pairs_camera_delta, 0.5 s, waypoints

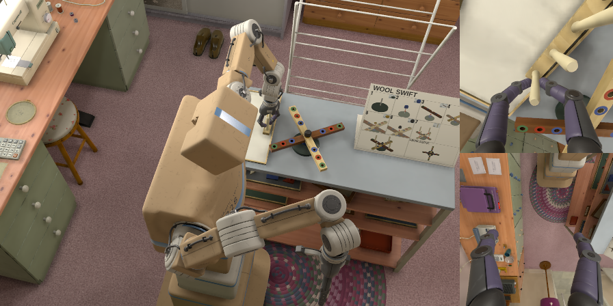R 247 311 1269, 3 54 84, 23 -82 52, 126, tips 0 -74 146, 0 74 147. L 165 -129 2125, 0 54 84, 89 -39 25, 9, tips 0 12 146, 0 -14 147. Base. Camera 1793, 0 -54 -84

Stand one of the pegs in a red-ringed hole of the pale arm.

R: position x=+0 y=+0 z=+0 rotation rx=+0.1 ry=+0.0 rz=+0.0 thumb thumb_x=+0 thumb_y=+0 thumb_z=+0 index index_x=+0 index_y=+0 index_z=+0 | L: position x=+10 y=-12 z=-31 grip=-9 thumb thumb_x=+0 thumb_y=-29 thumb_z=-19 index index_x=+0 index_y=+42 index_z=-29
